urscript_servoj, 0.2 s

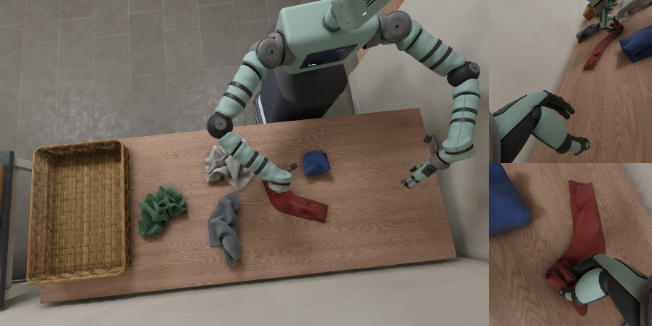R joints 74 65 -73 92 114 -92 60, 491 -272 40, -60 -10 -79, 78 14 -61, 1, tips 13 34 104, 18 47 104, 4 48 105. L joints 72 63 -52 83 114 -70 0, 609 226 150, 0 0 -100, -64 77 0, 46, tips 13 -10 105, 18 -69 106, 3 -69 106. Torso joints 211. Base. Camera 620 -420 1186, -19 3 -98, 22 98 -1
servoj([1.2990, 1.1368, -1.2809, 1.5982, 1.9877, -1.6013, 1.0477]) # right
rq_move(250) # right
set_thumb([0.013, 0.034, 0.104]) # right
set_index([0.018, 0.047, 0.104]) # right
set_middle([0.004, 0.048, 0.105]) # right
servoj([1.2619, 1.1009, -0.9157, 1.4515, 1.9926, -1.2252, 0.0080]) # left
rq_move(111) # left
set_thumb([0.013, -0.010, 0.105]) # left
set_index([0.018, -0.069, 0.106]) # left
set_middle([0.003, -0.069, 0.106]) # left
set_torso([0.211])
set_base([0.000, 0.000, 0.0000])

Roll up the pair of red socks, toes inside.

servoj([1.3428, 1.0581, -1.3226, 1.4540, 2.1255, -1.7293, 1.0217]) # right
rq_move(255) # right
set_thumb([0.014, 0.041, 0.101]) # right
set_index([0.017, 0.043, 0.103]) # right
set_middle([0.004, 0.046, 0.104]) # right
servoj([1.2615, 1.1010, -0.9154, 1.4512, 1.9934, -1.2251, 0.0071]) # left
rq_move(110) # left
set_thumb([0.013, -0.010, 0.104]) # left
set_middle([0.003, -0.069, 0.105]) # left
set_base([0.000, 0.000, 0.0001])
